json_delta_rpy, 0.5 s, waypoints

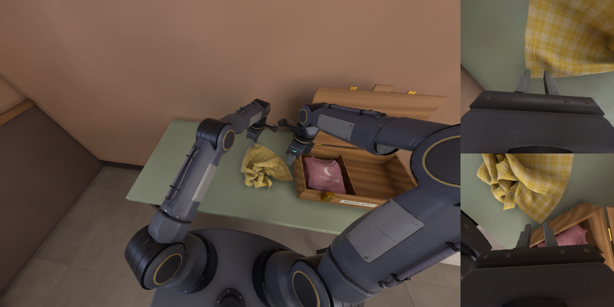R 458 -182 137, 0 0 -100, 88 -47 0, 26. L 626 -31 26, 0 0 -100, -91 42 0, 27. Base. Camera 48 11 651, 61 9 -79, 15 -99 0

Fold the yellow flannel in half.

{"left": {"position": {"x": 1.6, "y": 1.7, "z": -4.7}}, "base": {"forward": 0.0, "left": -0.2, "turn_left": 0.0}}
